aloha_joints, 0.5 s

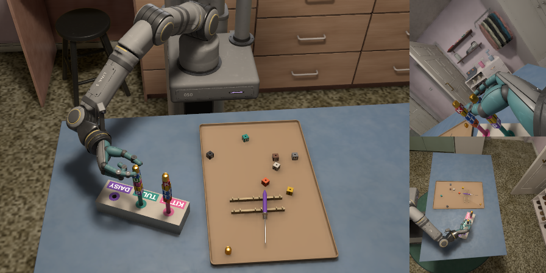R joints 32 57 -12 68 -73 -77 144, 625 -188 1013, 38 92 -6, 93 -38 -1, 10, tips 13 23 104, 13 56 106, 5 36 61. Torso joints 515. Base. Camera 1356 -87 1852, -70 6 -71, 8 100 0
[0.559, 0.989, -0.205, 1.192, -1.269, -1.341, 2.515, 0.13, 0.013, 0.023, 0.104, 0.013, 0.056, 0.106, 0.005, 0.036, 0.061, 0.515, 0.000, 0.000, 0.000]

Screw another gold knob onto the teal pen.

[0.549, 0.936, -0.200, 1.291, -1.224, -1.295, 2.461, 0.05, 0.013, 0.027, 0.104, 0.013, 0.050, 0.105, 0.005, 0.036, 0.062, 0.515, 0.000, 0.000, 0.000]
